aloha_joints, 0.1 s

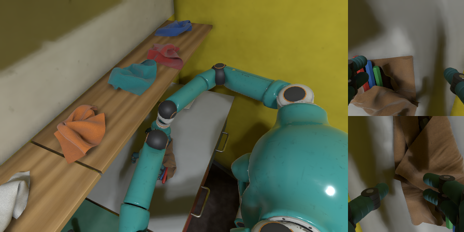R joints 89 48 -69 100 67 -79 -107, 547 -84 891, 32 6 -95, -95 1 -32, 44, tips 0 -31 146, 12 30 147, -12 30 147. L joints 84 42 -58 108 -121 97 78, 511 64 918, 35 0 -94, 94 0 35, 98, tips 0 58 146, 12 -57 147, -12 -57 147. Torso joints 452. Base. Camera 173 393 1659, 34 -61 -71, -91 -42 -7
[1.458, 0.725, -1.010, 1.883, -2.110, 1.686, 1.353, 0.78, 0.000, 0.058, 0.146, 0.012, -0.057, 0.147, -0.012, -0.057, 0.147, 1.554, 0.834, -1.212, 1.753, 1.170, -1.385, -1.866, 0.35, 0.000, -0.031, 0.146, 0.012, 0.030, 0.147, -0.012, 0.030, 0.147, 0.452, 0.000, 0.000, 0.000]

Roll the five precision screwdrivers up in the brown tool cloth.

[1.458, 0.725, -1.010, 1.883, -2.110, 1.686, 1.353, 0.79, 0.000, 0.058, 0.145, 0.012, -0.057, 0.147, -0.012, -0.057, 0.147, 1.553, 0.855, -1.214, 1.799, 1.147, -1.388, -1.848, 0.35, 0.000, -0.032, 0.146, 0.012, 0.029, 0.146, -0.012, 0.030, 0.147, 0.452, 0.000, 0.000, 0.000]
